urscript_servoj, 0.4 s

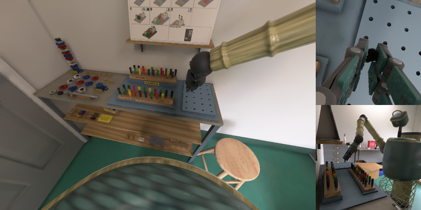R joints 147 24 45 128 -95 -48 96, 651 -39 116, 55 2 -83, 4 -100 0, 13. Torso joints 418. Base. Camera 127 20 486, 66 17 -73, 25 -97 0
servoj([2.5571, 0.4173, 0.7778, 2.2426, -1.6577, -0.8430, 1.6722])
rq_move(226)
set_torso([0.418])
set_base([0.000, 0.000, 0.0000])

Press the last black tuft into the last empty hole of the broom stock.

servoj([2.5846, 0.2846, 0.9022, 2.3098, -1.6080, -0.8790, 1.8605])
rq_move(255)
set_base([0.000, 0.000, 0.0001])
